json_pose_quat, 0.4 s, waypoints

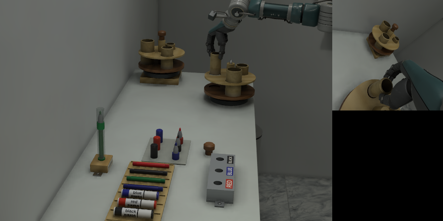R 566 -633 172, -1 1 -100, 61 -79 -1, 35, tips 15 21 124, 23 71 125, 6 70 125, -10 43 56, -22 42 51. Base. Camera 496 1391 723, 12 -92 -36, -99 -13 2
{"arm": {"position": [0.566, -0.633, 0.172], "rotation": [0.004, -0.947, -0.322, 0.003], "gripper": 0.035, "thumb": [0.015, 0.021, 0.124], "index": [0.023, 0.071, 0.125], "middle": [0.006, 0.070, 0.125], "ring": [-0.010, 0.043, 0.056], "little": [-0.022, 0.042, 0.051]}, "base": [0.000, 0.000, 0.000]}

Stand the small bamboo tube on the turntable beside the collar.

{"arm": {"position": [0.566, -0.633, 0.161], "gripper": 0.020, "thumb": [0.016, 0.038, 0.120], "index": [0.022, 0.061, 0.123], "middle": [0.006, 0.062, 0.123]}}
